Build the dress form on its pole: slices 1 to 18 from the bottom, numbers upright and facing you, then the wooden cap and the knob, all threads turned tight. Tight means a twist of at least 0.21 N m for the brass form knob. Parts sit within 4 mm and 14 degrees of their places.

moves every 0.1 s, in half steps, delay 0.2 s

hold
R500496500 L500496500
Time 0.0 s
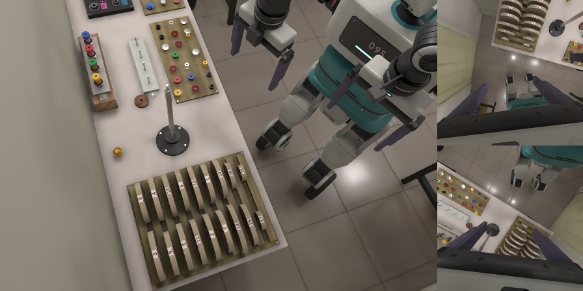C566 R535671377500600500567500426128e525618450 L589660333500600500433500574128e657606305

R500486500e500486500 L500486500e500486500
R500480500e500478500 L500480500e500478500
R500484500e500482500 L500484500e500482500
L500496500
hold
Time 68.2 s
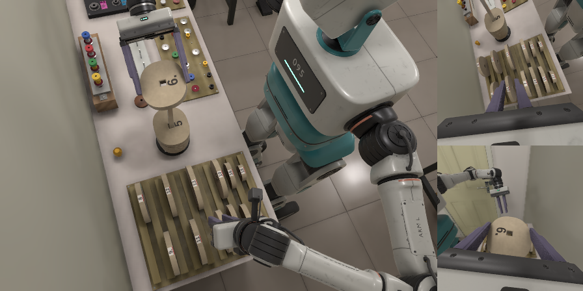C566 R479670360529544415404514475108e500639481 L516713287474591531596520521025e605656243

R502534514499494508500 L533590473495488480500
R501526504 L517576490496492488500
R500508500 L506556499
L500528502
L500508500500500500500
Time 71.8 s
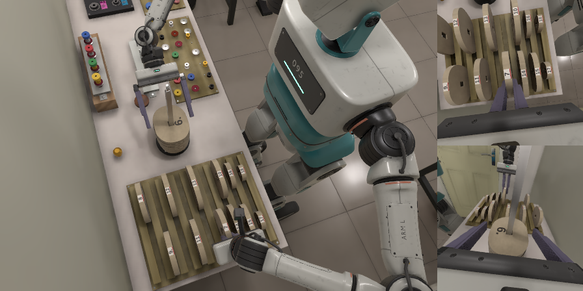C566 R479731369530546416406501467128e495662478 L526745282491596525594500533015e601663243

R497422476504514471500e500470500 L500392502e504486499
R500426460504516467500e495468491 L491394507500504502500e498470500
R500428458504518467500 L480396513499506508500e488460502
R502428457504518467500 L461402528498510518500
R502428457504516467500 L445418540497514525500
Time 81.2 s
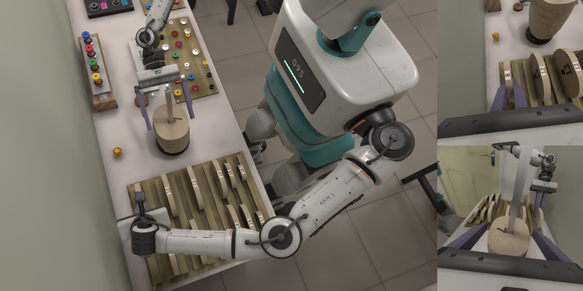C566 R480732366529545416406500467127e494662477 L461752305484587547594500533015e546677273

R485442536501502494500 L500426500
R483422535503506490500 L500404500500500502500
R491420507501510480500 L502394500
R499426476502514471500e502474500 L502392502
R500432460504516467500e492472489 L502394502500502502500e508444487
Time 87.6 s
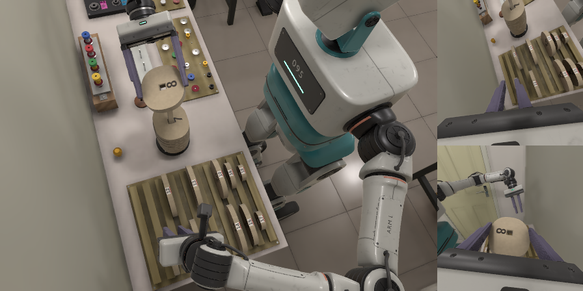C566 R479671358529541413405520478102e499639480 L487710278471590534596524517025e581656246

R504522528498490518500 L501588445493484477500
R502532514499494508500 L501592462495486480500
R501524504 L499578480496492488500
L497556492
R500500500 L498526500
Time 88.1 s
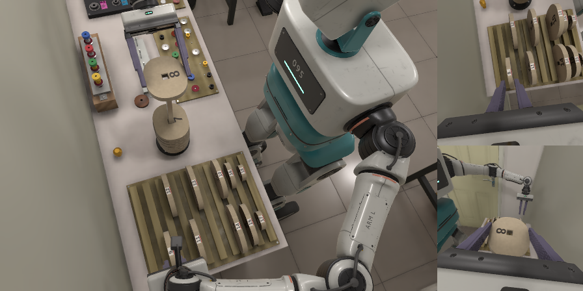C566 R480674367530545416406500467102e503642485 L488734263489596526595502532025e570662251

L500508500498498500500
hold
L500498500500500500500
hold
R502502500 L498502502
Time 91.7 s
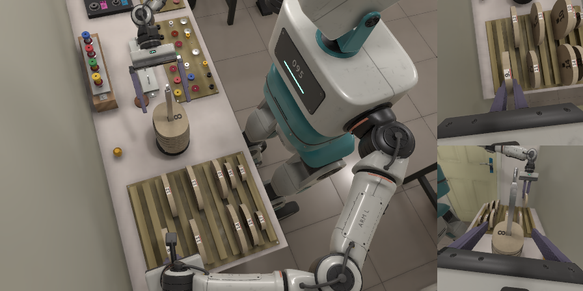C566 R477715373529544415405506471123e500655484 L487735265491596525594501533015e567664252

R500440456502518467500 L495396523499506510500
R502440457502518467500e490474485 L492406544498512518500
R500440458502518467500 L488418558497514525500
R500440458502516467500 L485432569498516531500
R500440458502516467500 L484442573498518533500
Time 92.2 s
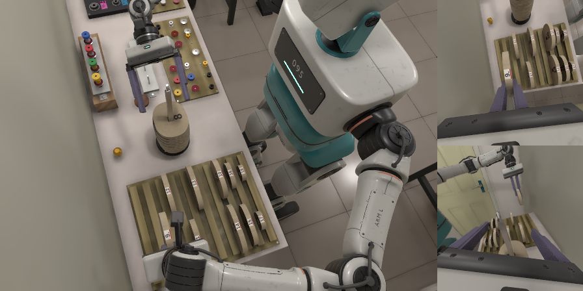C566 R478698362527538412407535486120e499650482 L485708272482595524596511527015e571652250

R500440456504518467500 L484444575498520533500
R502440455504518469500 L484444575496520533500
R502440455502518469500 L484446575496518533500
R500446454502516469500 L486446575498518533500
R495462452501512478500e485472466 L486444575498518533500
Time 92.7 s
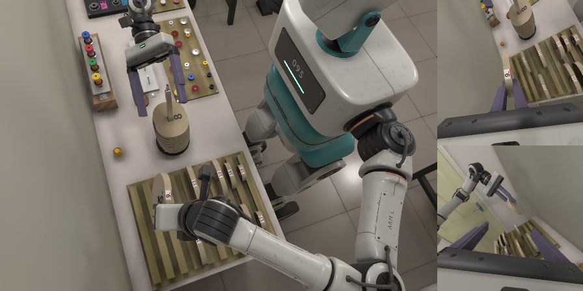C566 R478681350524533409421561502120e496642477 L481692292458587526591541510015e577649248

R496480454501506490500 L484444575496520533500
R498492474 L487446581496518531500
R499498492 L492452586498516527500
L496468575500510518500
L502486556501506508500e483488508
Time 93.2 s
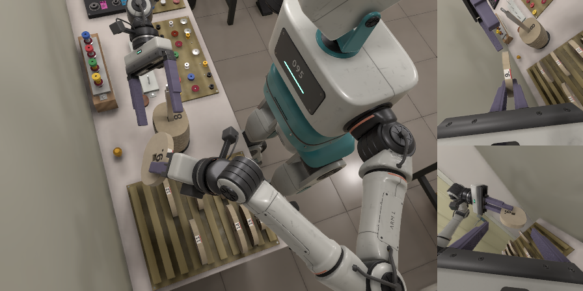C566 R477674340522531408431571508120e493636470 L477677313439573531575565494015e577648248

L502498530
L501500510
hold
hold
hold
R498500486
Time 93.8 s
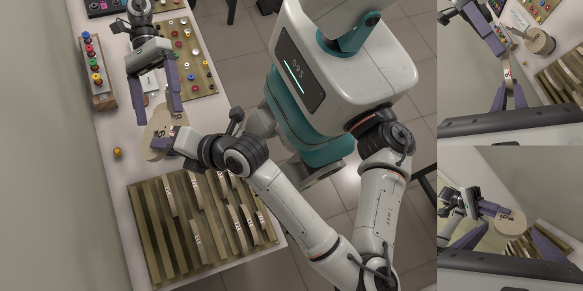C566 R477674340521531407430571508120e493636470 L477674323436569534571570492015e573645250

R496500470
R494502458
R494502454
R492500459
R495500466498500500500
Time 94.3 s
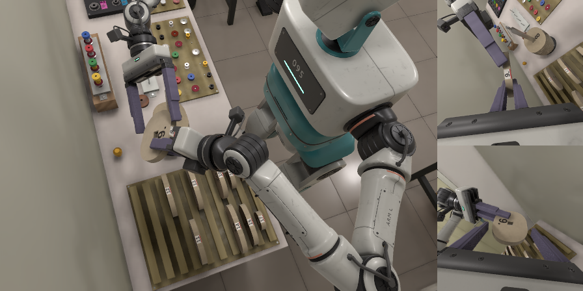C566 R476675334522531407430571508120e490636465 L477674323436569534571570492015e573646250

R497500480
hold
hold
R500500500500502500477
hold
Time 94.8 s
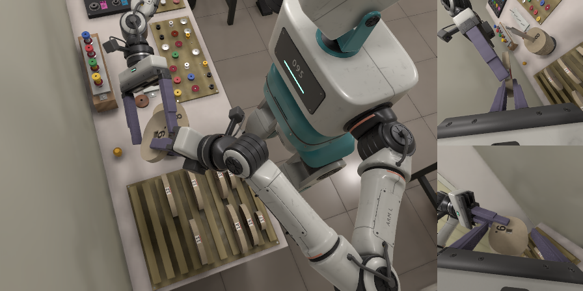C566 R476674328522530407430571507120e487637458 L477674323436569534571570492015e573646250

hold
hold
R498502502500500500500
hold
R498500500500500500495
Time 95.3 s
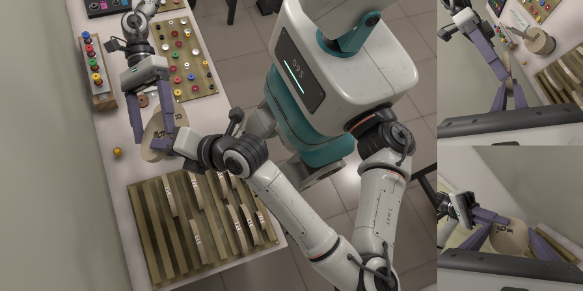C566 R476674327521530407430571507101e487636459 L477674323436569534571570492015e573646250

hold
L502498500500500500510
hold
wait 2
R503498504 L502498498
R505500522500498502500 L513488488
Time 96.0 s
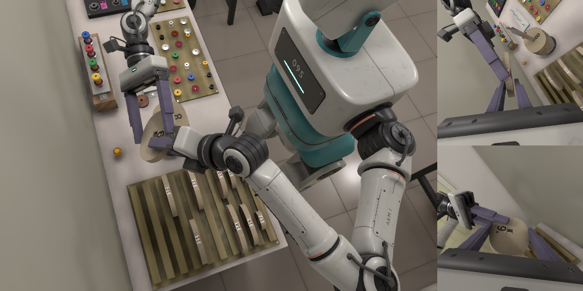C566 R475675328521530407430571507100e487637459 L477674323436569534571570492025e573645250

R506498544499496504500 L529480476
R508496555498492516500 L552490469503496494500
R510492555498486527500 L568510466508492485500
R507490552496482533500e521496535 L567548477511490476500
R507492548496482533500 L559584492512488470500
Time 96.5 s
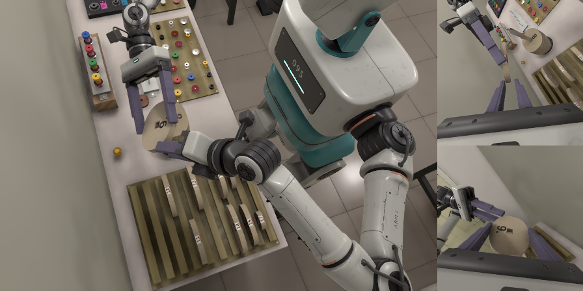C566 R476674336522531408426567505100e490637466 L484672319437570534573568493025e580645248

R505494548496482533500 L557600500513486466500
R505492548496482533500 L557598502514486468500
R507492548498482533500 L559596502514486468500e525524492
R507494548498482533500 L559596502516486468500e525520494
R507494548496482533500 L559596502516486468500
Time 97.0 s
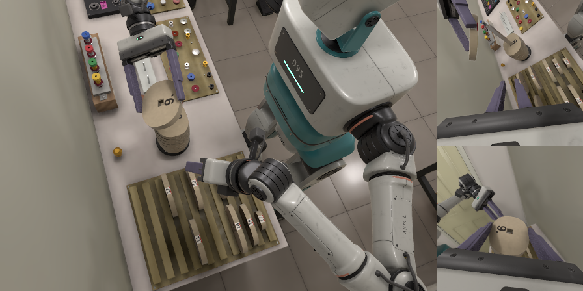C566 R478672349527535410410541490100e496638475 L501692316453580536588547510025e589652244

R506494546496480533500 L559596502514488468500
R504494546496482533500 L557594500512488468500
R502500544496484531500 L553596503512486468500
R504520532499488522500 L542598508511488474500
R502536516500492512500e505506507 L530598512507492481500
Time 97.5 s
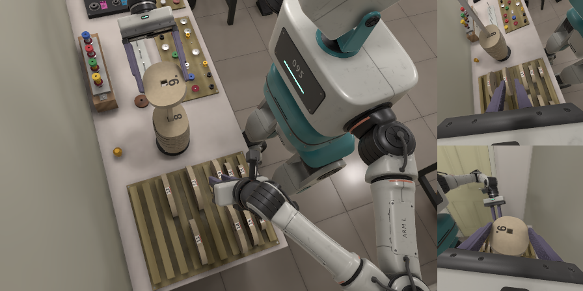C566 R480670362529542414404511473100e501640483 L517718316473586543595517526025e596659243

R501530506 L516580514505496489500
L504556512
L499528506500500500500
hold
L500500500
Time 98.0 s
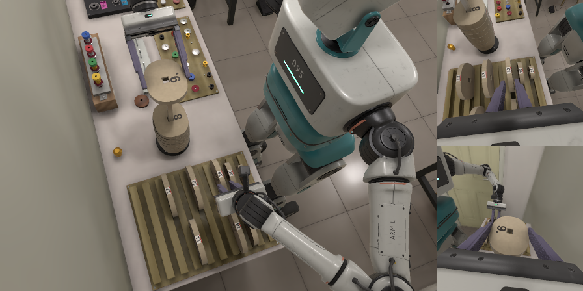C566 R480676367530544415406500467100e503642485 L523741320483586547594501533025e594667244

L500500500
R500502500 L500502500
R502512500 L497514506
R502524500498502500500 L494526515
R500532500 L493534521
R500534500 L493536521e476512505
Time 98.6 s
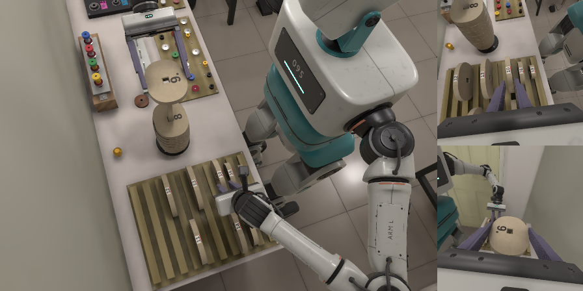C566 R480677367530544415406500467100e503643485 L523743320483587547594501533025e593668244

R500534500 L493536519
R500538500 L494530515500500500487
R500552500 L497518510
R500570500 L499506504
R500588500e486522490
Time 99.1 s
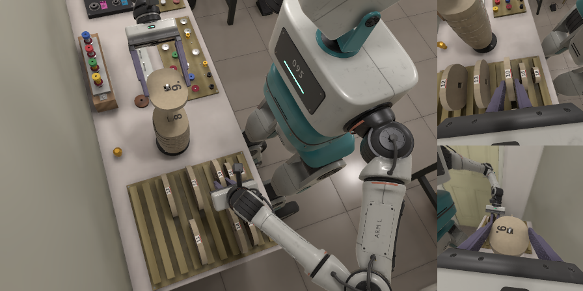C566 R480686367529543415405500468100e503646486 L521752325483587547594500533025e587672246

R500600500e481522482
R500604500 L500500500500500500495
R498600500
R498582500
R500560500
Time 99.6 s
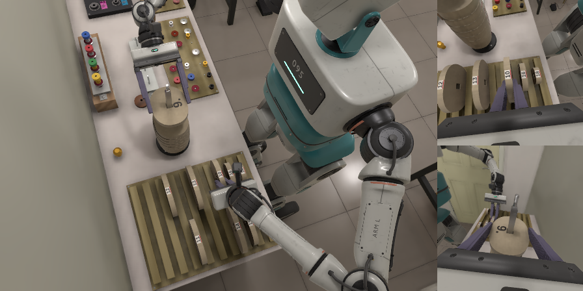C566 R481710367529543415406500467100e499653483 L521753326483587547594500533015e586673246

R500534500
R500514500500500502521
hold
hold
hold
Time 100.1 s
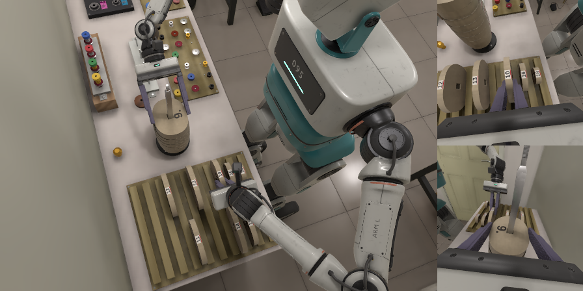C566 R480724367529543415405499467100e496659480 L521753326483587547594500533015e586673246

hold
R500500500
R498498502 L500496500
R496486515 L500480500
R490468528500500498500 L500456500
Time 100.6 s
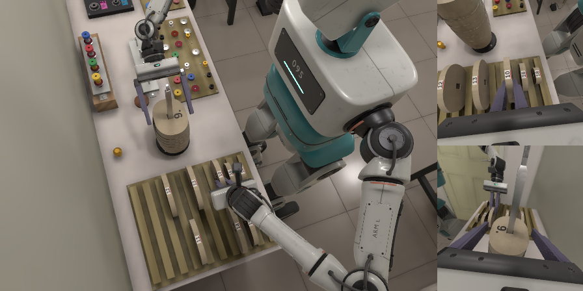C566 R480724367529544415405499467121e496659480 L521753326483587547594500533015e586673246

R485444536501502494497 L500428500
R483426535502506488500e528472528 L500406500
R491426507501510480500e516474516 L500396500
R498436474502514471500e500478498 L500394502
R500444458504516467500 L492394499501502504500
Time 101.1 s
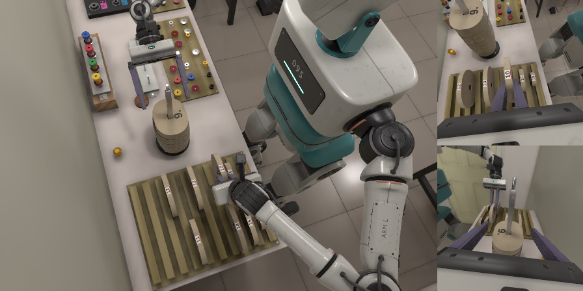C566 R477711374529543414405506471121e501655485 L521736326483587547594501533015e588667245

R502444455504518467500e493488491 L481396497499506508500e500458498
R502446455502518467500e490482487 L465406495498510516500
R502446455502516467500e487472482 L449416493497514525500
R502448455504516467500e490472483 L440430488498516531500
R502446455504518469500 L436442487498518533500
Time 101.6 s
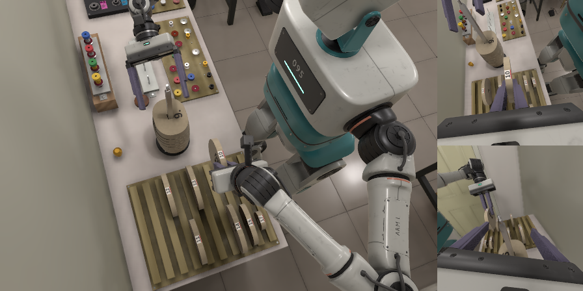C566 R477695363527537411407535486118e499649483 L516708325478585547596510528015e588656244

R500444456502518469500 L436444489496518533500
R500446456502516467500 L436446489496518533500
R500448454504516467500 L436446489496516533500
R499452452504516471500 L436446489496516533500
R499466452501512480500 L436444489497518535500
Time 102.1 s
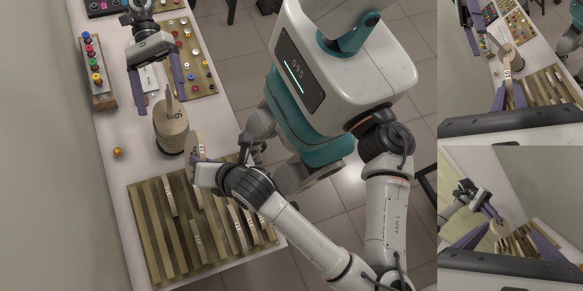C566 R478679349523532408423564503118e496640476 L497691321460577550591541509015e584654245

R498482456499506490500 L438446490496518533500
R496494472499502496500 L439446496496516533500
L445448508498516531500
L465464527499510520500
L487482538499504510500
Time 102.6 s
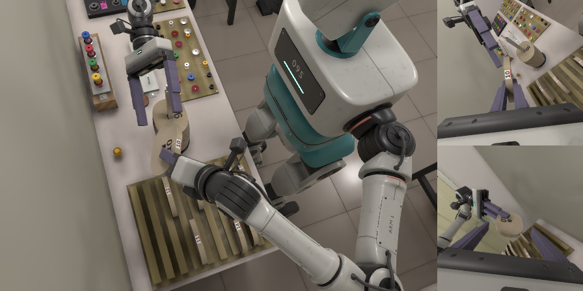C566 R477674340521530407431572508118e493637470 L482677320448566555576564495015e580654247

L498494529
hold
hold
hold
R500500484
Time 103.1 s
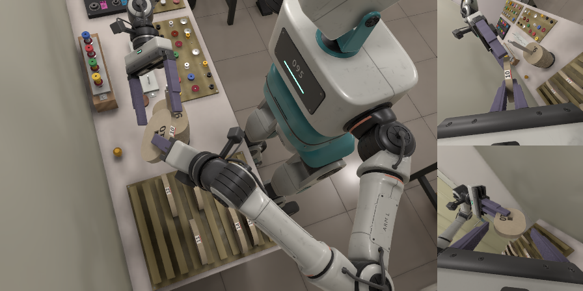C566 R477674340521530407431572508118e493637470 L478673326446562556571570492015e575654248

R498500468
R496500456
R494498454
R494498456
R497500462e487494467
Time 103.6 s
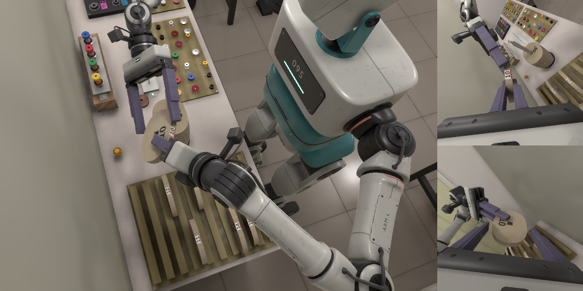C566 R477674333521530407431572507118e490637465 L478674326446562556571570492015e575654248

R497500478e493496481
R499500494e497500492
hold
R500500502498500500477
R500500500
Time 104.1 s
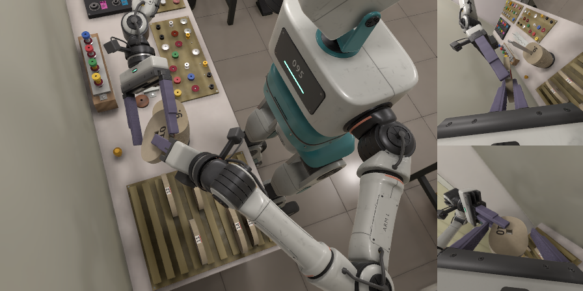C566 R476674327521530407431572508118e487636458 L478673326446562556571570492015e575654248

hold
hold
hold
hold
R500500500500500500495
hold
L500500500500500500510
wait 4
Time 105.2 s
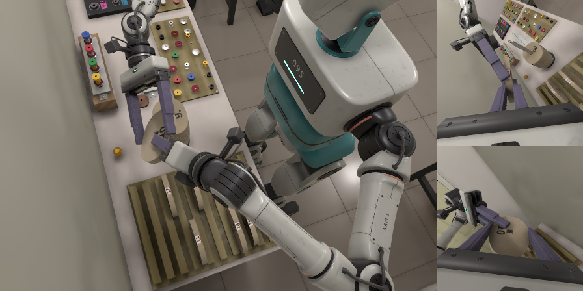C566 R476674327521529407430572507098e487637458 L478674326446562556571570492015e575653248

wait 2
R500500500
R501500504 L502498498
R500500518 L510490486
R503500536501498504500 L522482469
R507496550500494512500 L537482446499498496500
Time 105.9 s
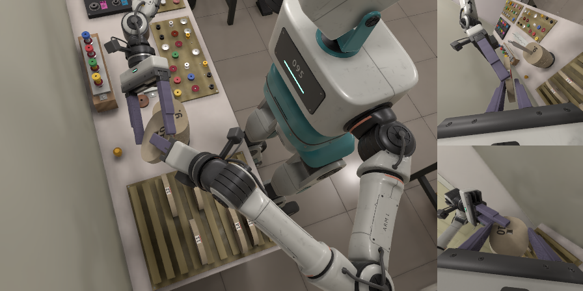C566 R476674327521529407430572507098e487637459 L478674326446562556571570492025e575653248

R507494553499488522500 L545494431499494490500
R507494550498484527500 L541532428495488480500
R506494546496484529500e518498530 L531568433494484473500
R504494544496484529500 L526586438494480471500
R504494542498484529500 L528588438494480471500e520502497
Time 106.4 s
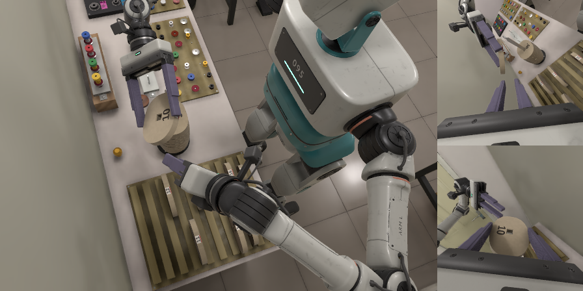C566 R477673339524532408421561501098e492637468 L488673311448567553577564495025e587653245

R506494542498484531500 L530586437494480469500
R504492544496484531500 L528584438494480469500
R506492544496484529500 L528586440494480471500
R506494542498484529500 L528586440492480471500
R506494542498484529500e517500524 L530584437492480469500
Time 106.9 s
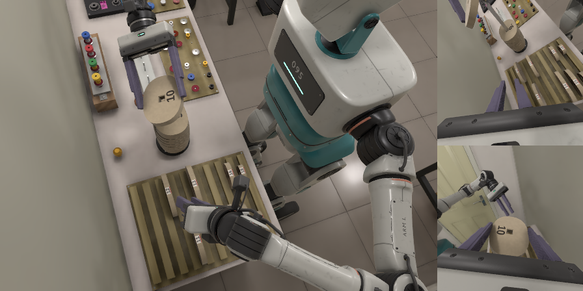C566 R478671351527536411408536486098e497638477 L495696294461583540591540508025e592655244

R504496544498484529500e517502524 L528584438494480469500
R504502544496484529500e517508524 L528584440494480471500
R503508538498484527500 L529586444494482473500
R502522526498490518500 L524590454495484476500
R500532512499496508500 L518592467495488480500
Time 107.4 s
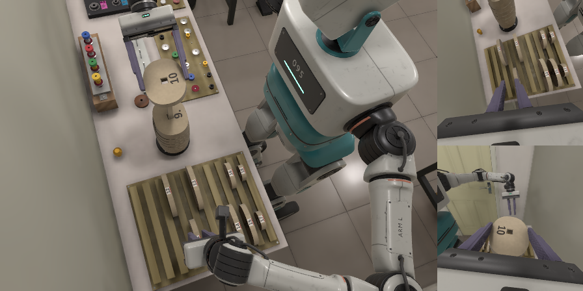C566 R480671363529541414404509472098e502640484 L503720277479593530596514524025e591658244

R501524504500498502500 L508576483496492488500
L501554496497496494500
L500528500
R500500500
hold
